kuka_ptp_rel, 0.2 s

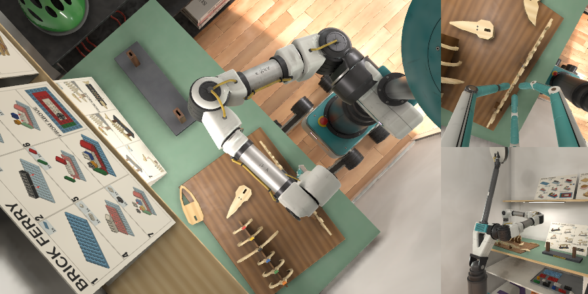R joints 123 22 -84 113 -74 95 100, 424 35 92, 0 0 -100, -99 11 0, 23, tips 0 -18 199, 15 9 199, -15 9 199. Torso joints 130. Base. Camera 624 -103 1468, -8 -9 -99, -73 68 0

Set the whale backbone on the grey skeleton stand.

PTP_REL {A1 -0.58, A2 0.10, A3 -0.45, A4 0.34, A5 -0.74, A6 -0.45, A7 0.07}
GRIP(23.9)
